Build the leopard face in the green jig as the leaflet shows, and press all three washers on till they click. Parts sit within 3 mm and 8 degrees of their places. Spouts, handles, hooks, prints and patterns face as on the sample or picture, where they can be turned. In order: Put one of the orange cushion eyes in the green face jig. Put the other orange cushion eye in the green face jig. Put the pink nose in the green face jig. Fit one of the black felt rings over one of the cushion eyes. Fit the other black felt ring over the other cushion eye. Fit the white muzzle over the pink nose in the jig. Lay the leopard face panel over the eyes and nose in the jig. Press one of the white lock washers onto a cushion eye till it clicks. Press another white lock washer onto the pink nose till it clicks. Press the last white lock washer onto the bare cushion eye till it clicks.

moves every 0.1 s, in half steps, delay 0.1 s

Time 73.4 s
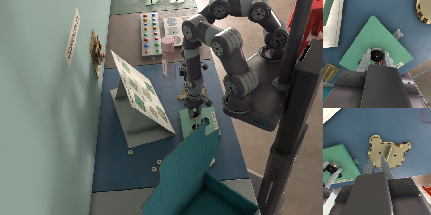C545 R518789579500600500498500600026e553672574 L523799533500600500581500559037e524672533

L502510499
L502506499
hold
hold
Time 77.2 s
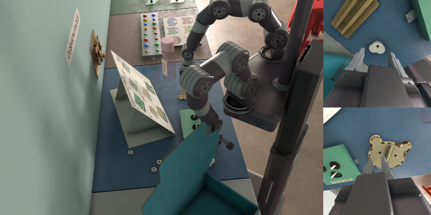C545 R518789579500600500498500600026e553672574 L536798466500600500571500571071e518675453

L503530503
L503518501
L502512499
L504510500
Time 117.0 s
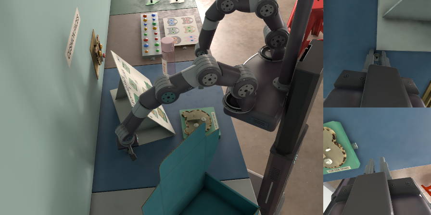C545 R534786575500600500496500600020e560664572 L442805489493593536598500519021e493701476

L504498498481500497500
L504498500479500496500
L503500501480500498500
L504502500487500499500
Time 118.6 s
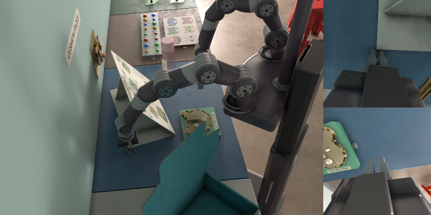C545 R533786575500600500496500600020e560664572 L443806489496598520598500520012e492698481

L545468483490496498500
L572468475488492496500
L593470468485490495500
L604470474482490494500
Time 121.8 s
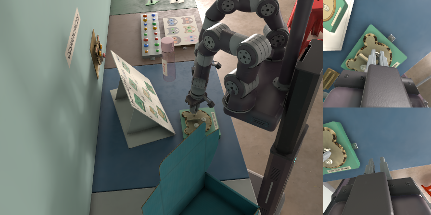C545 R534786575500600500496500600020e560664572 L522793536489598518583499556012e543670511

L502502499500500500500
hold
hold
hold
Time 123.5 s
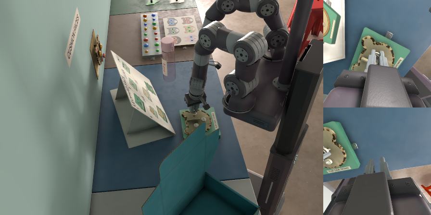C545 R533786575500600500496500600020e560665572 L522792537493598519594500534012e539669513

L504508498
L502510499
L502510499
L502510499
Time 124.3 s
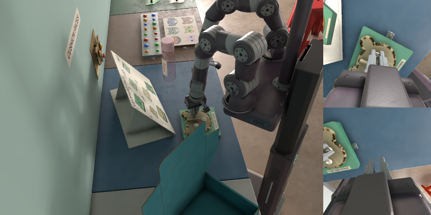C545 R533786575500600500496500600020e560665572 L522796537493598519594500534012e539673513

hold
L502508499
L502514499
L504518498
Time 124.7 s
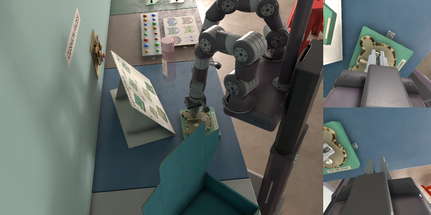C545 R534786575500600500496500600020e560665572 L522796537493598519594500534012e539673513

L502522499
L502524499
hold
hold
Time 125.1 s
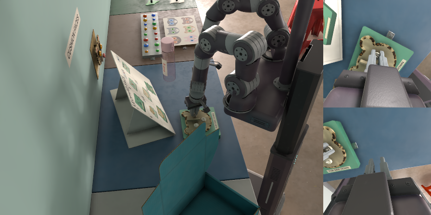C545 R534786575500600500496500600020e560665572 L522797536493598519594500534012e538674513

Re504500498 L502510499e497508503
Re506500498 L502500499e495498504
L502498499
L502498499500500500510
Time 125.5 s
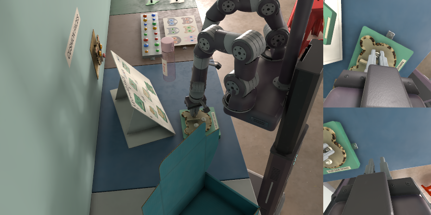C545 R533786575500600500496500600020e561665572 L522797536493598519594500534012e538673514

L502498499500500500506
hold
hold
L501496502
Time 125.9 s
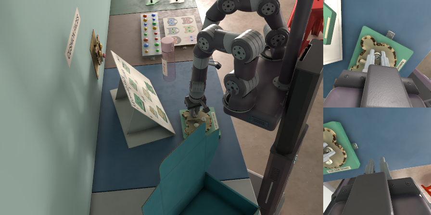C545 R533786575500600500496500600020e561665572 L522797536493598519594500534018e537673514

L503480501
L502460495501500502527
L498440479
L491428458
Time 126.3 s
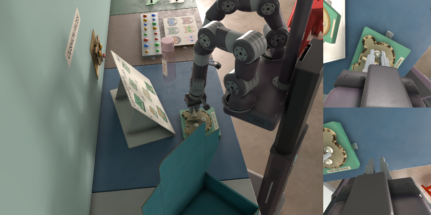C545 R533786575500600500496500600020e561665572 L522792536493598520594500534018e538669513

L485438433
L480460415499500498500
L479474407
L480482409
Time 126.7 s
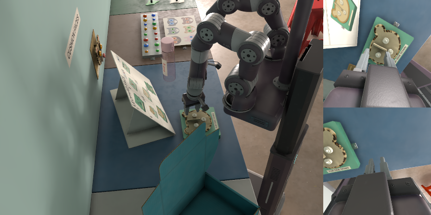C545 R534786575500600500496500600020e561665572 L518779520493598520594500534045e536656504

L486488430
L492492456
L497496477
hold
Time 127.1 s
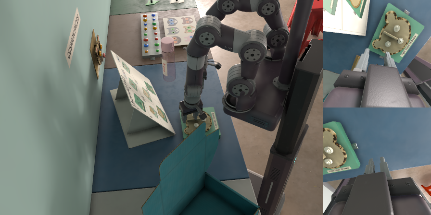C545 R533786575500600500496500600020e561665572 L515777507493598520594500534045e532652494

hold
hold
hold
hold
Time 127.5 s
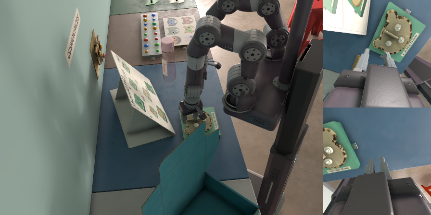C545 R533786575500600500496500600020e561665572 L515777507493598520594500534045e532652493

hold
hold
hold
hold
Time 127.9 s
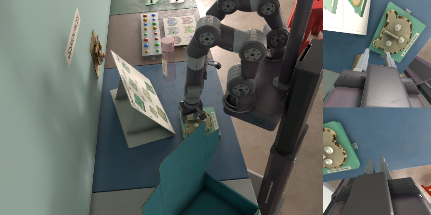C545 R533786575500600500496500600020e561665572 L515777507493598520594500534045e532652493

hold
hold
hold
hold
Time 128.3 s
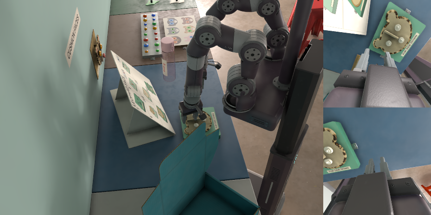C545 R533786575500600500496500600020e561665572 L515777507493598520594500534045e532652493

done
